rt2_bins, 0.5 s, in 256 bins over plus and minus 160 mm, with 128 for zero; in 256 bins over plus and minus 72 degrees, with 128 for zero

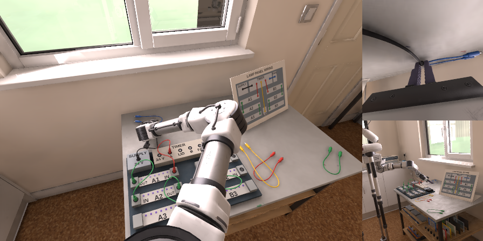R 886 -81 18, 71 -33 -62, 42 91 0, 10. Base. Camera 249 -23 659, 70 -20 -69, -28 -96 0

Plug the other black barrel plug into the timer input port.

0 112 129 166 138 149 128 255 128 128 128
